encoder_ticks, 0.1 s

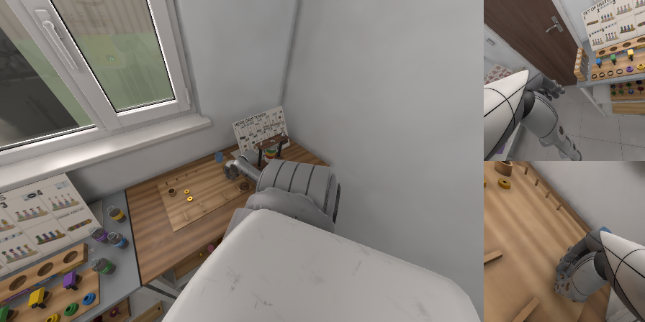R joints -14 30 21 97 37 -57 -7, 400 -629 24, 0 0 -100, 97 -22 0, 14, tips 16 34 134, 26 64 135, 6 64 135, -11 43 66. L joints -3 56 28 134 61 -96 22, 451 511 372, 0 0 -100, -100 0 0, 104, tips 9 10 133, 25 -112 135, 6 -113 135, -11 -113 131. Torso joints 812. Base. Head -66 44. Camera 85 -75 774, 29 -66 -70, -91 -40 0
1884,2387,2288,3157,2468,1404,1974,14,16,34,134,26,64,135,6,64,135,-11,43,66,2013,2683,2370,3574,2738,956,2298,104,9,10,133,25,-112,135,6,-113,135,-11,-113,131,812,0,0,2048,1295,2549

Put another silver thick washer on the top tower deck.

1881,2391,2291,3170,2469,1394,1981,0,17,52,128,24,55,132,6,56,131,-11,44,63,2012,2683,2370,3574,2738,956,2298,104,9,10,133,25,-112,135,6,-113,135,-11,-113,131,812,0,0,2048,1296,2549
